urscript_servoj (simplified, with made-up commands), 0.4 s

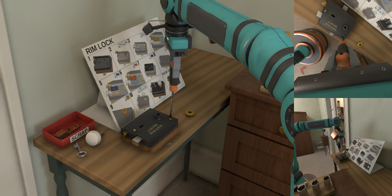R joints 0 6 82 0 92 105, 714 7 226, 0 0 -100, 97 -26 0, 31. Base. Camera -200 497 725, 79 -35 -50, -40 -92 1
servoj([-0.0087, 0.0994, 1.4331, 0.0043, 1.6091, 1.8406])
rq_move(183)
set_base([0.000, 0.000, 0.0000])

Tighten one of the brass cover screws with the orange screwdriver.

servoj([-0.0105, 0.1063, 1.4245, -0.0012, 1.6069, 0.8182])
rq_move(254)
set_base([0.000, 0.000, -0.0001])
